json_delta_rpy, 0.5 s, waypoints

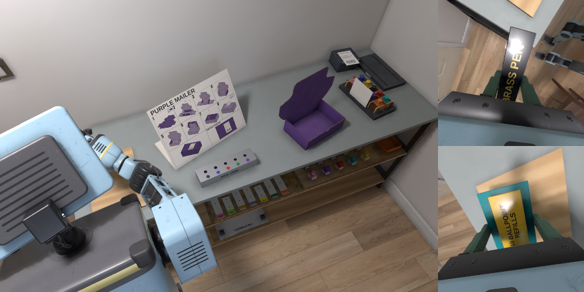R 633 -27 87, 10 -2 -99, -23 -97 0, 89. L 422 223 160, 3 -11 -99, -98 -18 -1, 41. Base. Camera -265 -228 1184, 54 -23 -81, -44 -90 -4

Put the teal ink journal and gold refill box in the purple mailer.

{"right": {"position": {"x": -24.9, "y": -11.0, "z": 43.5}, "rotation": {"roll": 0.0, "pitch": -0.2, "yaw": 19.3}, "grip": 0.72}, "left": {"position": {"x": -1.6, "y": -1.0, "z": -38.0}, "rotation": {"roll": 0.4, "pitch": 0.3, "yaw": 0.0}, "grip": 0.28}, "base": {"forward": 0.0, "left": -0.2, "turn_left": 0.0}}
